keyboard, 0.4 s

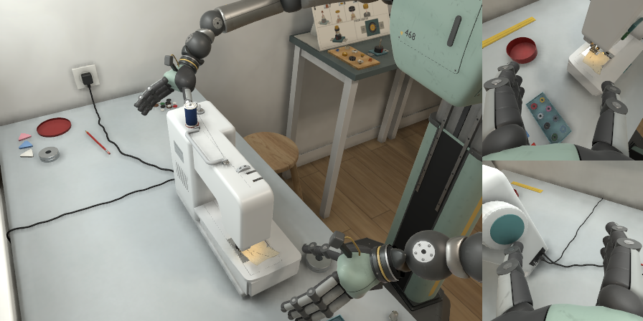R -208 591 936, -37 51 -78, -90 0 43, 126, tips 0 -76 145, 23 74 147, 0 74 147, -23 73 146. L 123 643 439, -76 61 22, 28 0 96, 126, tips 0 75 145, 23 -74 147, 0 -74 147, -23 -74 147. Base. Camera 1553, 1 63 78, 100 -1 0

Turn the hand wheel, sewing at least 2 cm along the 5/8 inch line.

R> a9 r47 s6 thumb 0 -2 -1 L> s1
